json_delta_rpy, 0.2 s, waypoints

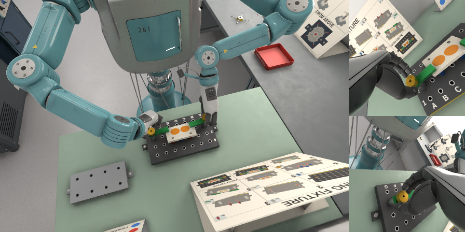R 454 -109 95, 0 1 -100, -64 77 1, 35, tips 15 22 124, 24 71 125, 7 72 125. L 454 102 96, 0 -1 -100, -100 1 0, 35, tips 15 -21 124, 24 -72 125, 7 -72 126. Base. Camera 777 -79 719, -50 9 -86, 26 97 -4

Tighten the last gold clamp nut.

{"right": {"position": {"x": 0.1, "y": -0.1, "z": -2.0}, "rotation": {"roll": -0.5, "pitch": -0.1, "yaw": 26.5}, "thumb": {"thumb_x": 0.5, "thumb_y": -0.6, "thumb_z": -0.1}, "index": {"index_x": 0.1, "index_y": -0.6, "index_z": 0.0}, "middle": {"middle_x": 0.0, "middle_y": -0.8, "middle_z": -0.1}}, "left": {"position": {"x": -0.9, "y": -0.3, "z": -2.0}, "rotation": {"roll": 0.5, "pitch": 0.1, "yaw": 26.5}, "thumb": {"thumb_x": 0.4, "thumb_y": -0.2, "thumb_z": 0.0}, "index": {"index_x": 0.0, "index_y": 0.1, "index_z": 0.0}}}
